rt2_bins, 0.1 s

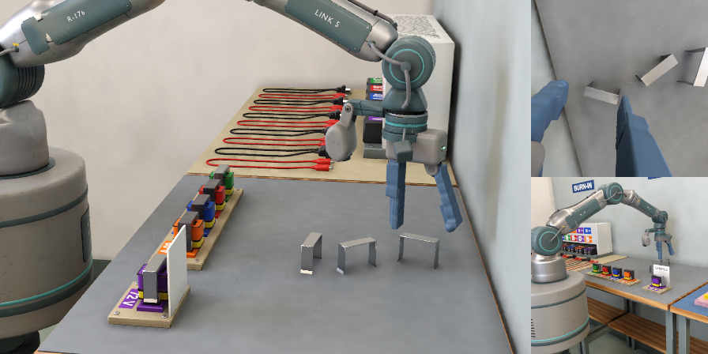R 645 -370 68, 0 -1 -100, -72 70 -1, 74. Camera 152 -1392 481, 25 92 -29, 97 -26 0

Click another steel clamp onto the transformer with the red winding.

0 128 128 123 128 128 128 45
